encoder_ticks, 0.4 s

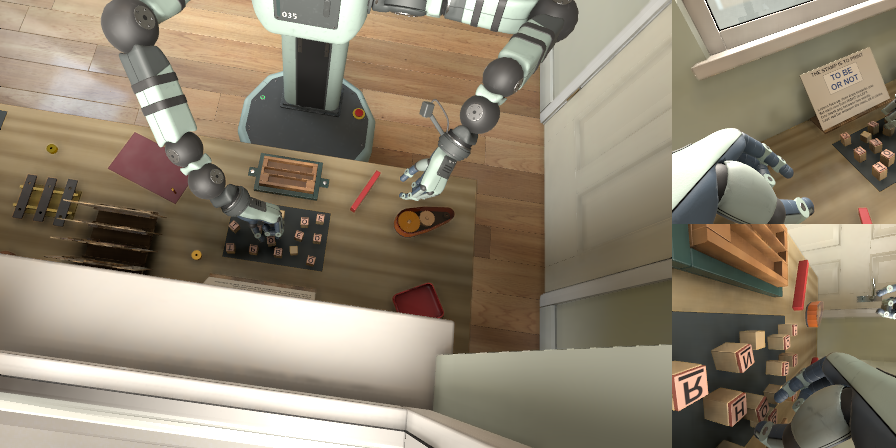R joints 112 15 37 79 -9 -25 -118, 602 -2 42, 52 20 -83, -32 95 2, 13, tips 12 21 105, 13 57 105, 5 36 62, -8 34 55. L joints 140 77 55 118 50 -7 -31, 487 262 171, 5 -52 -85, -100 -4 -3, 14, tips 12 -21 105, 13 -58 105, 5 -37 62, -9 -33 56. Torso joints 589. Base. Camera 857 101 1026, -30 4 -95, -14 99 8
3324,2224,2469,2942,1948,1766,700,13,12,21,105,13,57,105,5,36,62,-8,34,55,3644,2927,2679,3389,2615,1970,1694,14,12,-21,105,13,-58,105,5,-37,62,-9,-33,56,589,0,0,2048

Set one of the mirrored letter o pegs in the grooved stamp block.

3303,2220,2462,2934,1939,1777,691,13,12,21,105,13,58,105,5,36,62,-8,34,55,3644,2928,2679,3389,2615,1970,1694,14,13,-21,105,12,-58,105,6,-37,62,-9,-33,55,589,0,0,2048
